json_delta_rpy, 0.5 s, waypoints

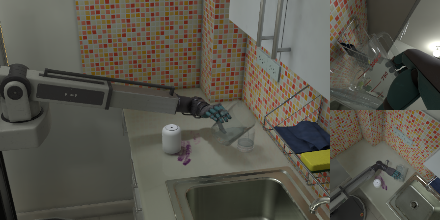R 840 -170 160, 29 -86 -42, -7 -45 89, 93, tips 15 -14 121, 21 102 120, 4 99 124, -13 96 120, -27 93 103. Camera 360 -1505 956, 15 87 -46, 98 -18 -1

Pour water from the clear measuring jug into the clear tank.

{"arm": {"position": {"x": 1.8, "y": 0.9, "z": 4.5}, "rotation": {"roll": -1.0, "pitch": 1.9, "yaw": -0.1}, "grip": 0.90, "thumb": {"thumb_x": 0.0, "thumb_y": 33.0, "thumb_z": 1.0}, "index": {"index_x": -0.5, "index_y": -20.0, "index_z": 4.0}, "middle": {"middle_x": 0.0, "middle_y": -14.0, "middle_z": 0.0}, "ring": {"ring_x": 1.0, "ring_y": -4.8, "ring_z": 0.5}, "little": {"little_x": 0.0, "little_y": 0.1, "little_z": 0.4}}}
